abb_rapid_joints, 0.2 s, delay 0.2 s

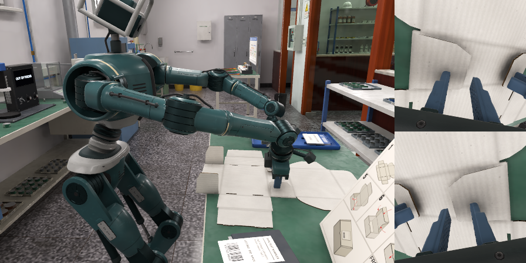R joints 84 23 -103 55 -61 62 -159, 593 -104 33, -1 43 -90, 4 -90 -43, 29. L joints 85 12 -107 52 121 -58 32, 590 17 32, 0 -43 -90, 3 -90 43, 30. Torso joints 363. Base. Camera 509 -1020 478, -18 94 -30, 98 18 -2
T_ROB_R: MoveAbsJ [83.6,23.1,-102.9,55.5,-61.5,62.2,-159.0], vmax, fine, tool0;
T_ROB_R: g_MoveTo 29.4;
T_ROB_L: MoveAbsJ [85.2,11.9,-107.5,52.0,120.8,-57.7,31.7], vmax, fine, tool0;
T_ROB_L: g_MoveTo 30.2;
Set_torso [363.3];
Set_base [0.0,0.0,0.0];

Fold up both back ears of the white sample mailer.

T_ROB_R: MoveAbsJ [88.2,23.3,-105.1,57.7,-64.2,65.9,-154.7], vmax, fine, tool0;
T_ROB_R: g_MoveTo 29.5;
T_ROB_L: MoveAbsJ [89.9,12.0,-109.4,54.6,118.3,-61.8,36.5], vmax, fine, tool0;
T_ROB_L: g_MoveTo 30.3;
Set_base [-0.1,-0.1,0.0];
